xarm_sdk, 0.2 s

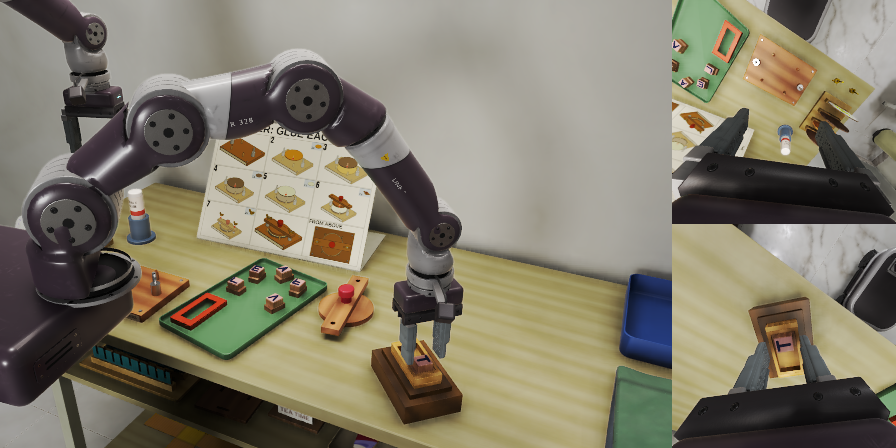R 299 -598 96, 1 0 -100, -58 81 -1, 44. L 443 74 297, 0 0 -100, -20 98 0, 94. Base. Camera -508 -716 715, 85 28 -44, 32 -95 1
right.set_servo_cartesian([299.4, -597.6, 95.5, -179.6, 0.2, -144.2])
right.set_gripper_position(394)
left.set_servo_cartesian([443.3, 73.5, 297.1, 180.0, -0.1, -168.5])
left.set_gripper_position(850)
base.move(0.0, 0.0, 0.0)

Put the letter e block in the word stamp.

right.set_servo_cartesian([317.0, -568.0, 109.2, -179.7, 0.2, -147.2])
left.set_servo_cartesian([443.3, 74.0, 297.0, 180.0, -0.2, -168.5])
base.move(-0.2, 0.1, 0.0)
